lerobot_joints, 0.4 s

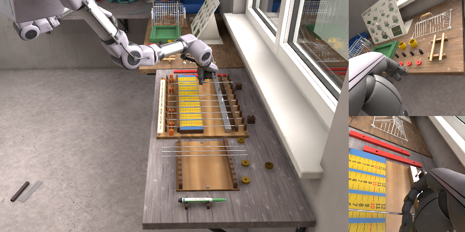R joints 27 1 63 19 -58 -26, 613 -227 56, -4 6 -100, 93 36 -2, 0, tips 16 39 108, 21 50 110, 5 44 66, -12 42 59, -27 39 54. L joints 1 27 112 23 -75 10, 487 386 190, 0 0 -100, -100 0 0, 96, tips 15 12 123, 26 -105 124, 5 -106 125, -16 -106 122, -40 -102 103. Torso joints 571. Base. Camera -363 -1188 743, 54 65 -53, 76 -65 -1
{"right_j1.pos": 26.7, "right_j2.pos": 0.9, "right_j3.pos": 62.8, "right_j4.pos": 19.4, "right_j5.pos": -58.0, "right_j6.pos": -25.8, "right_grip.pos": 0, "right_thumb_x.pos": 15.5, "right_thumb_y.pos": 38.7, "right_thumb_z.pos": 108.3, "right_index_x.pos": 21.1, "right_index_y.pos": 50.0, "right_index_z.pos": 109.7, "right_middle_x.pos": 5.0, "right_middle_y.pos": 44.5, "right_middle_z.pos": 66.3, "right_ring_x.pos": -11.6, "right_ring_y.pos": 41.7, "right_ring_z.pos": 59.2, "right_little_x.pos": -27.5, "right_little_y.pos": 39.2, "right_little_z.pos": 53.6, "left_j1.pos": 1.5, "left_j2.pos": 27.0, "left_j3.pos": 112.1, "left_j4.pos": 22.6, "left_j5.pos": -74.6, "left_j6.pos": 10.0, "left_grip.pos": 100, "left_thumb_x.pos": 15.0, "left_thumb_y.pos": 12.0, "left_thumb_z.pos": 123.1, "left_index_x.pos": 25.9, "left_index_y.pos": -105.5, "left_index_z.pos": 124.4, "left_middle_x.pos": 5.0, "left_middle_y.pos": -106.2, "left_middle_z.pos": 125.3, "left_ring_x.pos": -16.1, "left_ring_y.pos": -106.3, "left_ring_z.pos": 121.7, "left_little_x.pos": -39.7, "left_little_y.pos": -102.0, "left_little_z.pos": 103.2, "t1.pos": 570.9, "forward.pos": 0.0, "left.pos": 0.0, "turn_left.pos": 0.0}

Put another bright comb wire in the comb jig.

{"right_j1.pos": 30.5, "right_j2.pos": 2.0, "right_j3.pos": 53.0, "right_j4.pos": 25.0, "right_j5.pos": -55.5, "right_j6.pos": -32.3, "right_grip.pos": 0, "right_thumb_x.pos": 16.6, "right_thumb_y.pos": 43.1, "right_thumb_z.pos": 106.3, "right_index_x.pos": 21.2, "right_index_y.pos": 46.0, "right_index_z.pos": 107.2, "right_middle_x.pos": 5.0, "right_middle_y.pos": 44.4, "right_middle_z.pos": 66.1, "right_ring_x.pos": -11.6, "right_ring_y.pos": 41.7, "right_ring_z.pos": 59.3, "right_little_x.pos": -27.1, "right_little_y.pos": 38.6, "right_little_z.pos": 53.2, "left_j1.pos": 1.4, "left_j2.pos": 27.1, "left_j3.pos": 112.1, "left_j4.pos": 22.6, "left_j5.pos": -74.6, "left_j6.pos": 10.1, "left_grip.pos": 100, "left_thumb_x.pos": 15.0, "left_thumb_y.pos": 12.0, "left_thumb_z.pos": 123.1, "left_index_x.pos": 25.9, "left_index_y.pos": -105.4, "left_index_z.pos": 124.4, "left_middle_x.pos": 5.0, "left_middle_y.pos": -106.2, "left_middle_z.pos": 125.3, "left_ring_x.pos": -16.1, "left_ring_y.pos": -106.3, "left_ring_z.pos": 121.7, "left_little_x.pos": -39.7, "left_little_y.pos": -102.0, "left_little_z.pos": 103.2, "t1.pos": 570.9, "forward.pos": -0.1, "left.pos": -0.1, "turn_left.pos": 0.0}
